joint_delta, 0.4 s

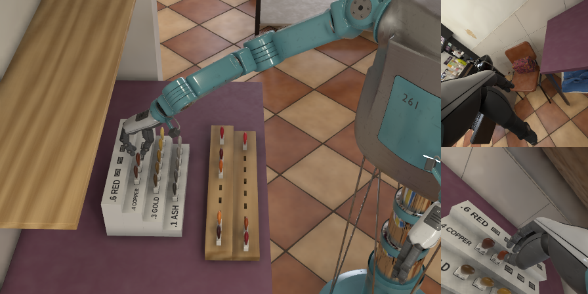R joints 30 50 -22 72 19 -66 56, 516 -572 165, 4 -8 -100, 65 -75 8, 11, tips 15 34 124, 24 60 126, 6 60 125. L joints 27 33 -36 140 19 -109 51, 373 169 270, 0 0 -100, -100 0 0, 96, tips 15 12 123, 21 -106 124, 4 -106 125. Torso joints 480. Base. Camera 1169 433 1247, -51 -54 -67, -72 69 0

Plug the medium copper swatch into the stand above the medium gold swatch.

R454515488693487369586507t500496500i500504500m500503500 L500500500500500499500500
